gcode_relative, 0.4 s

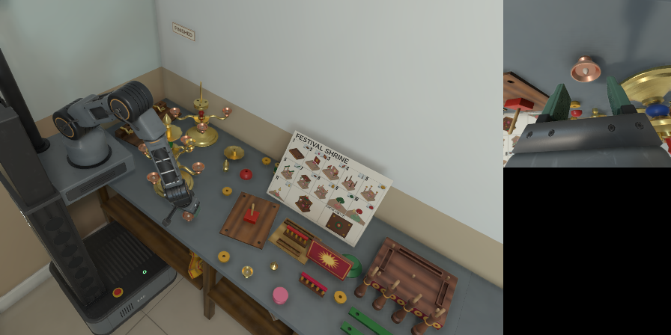R 235 -361 824, 33 12 -94, -35 94 0, 61. Base. Camera -260 -1022 1879, 57 43 -70, 67 -73 9

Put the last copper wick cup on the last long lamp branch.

G91 G1 X-1.1 Y0.1 Z-3.9 A0.1 B0.1 C0.0 S60.8
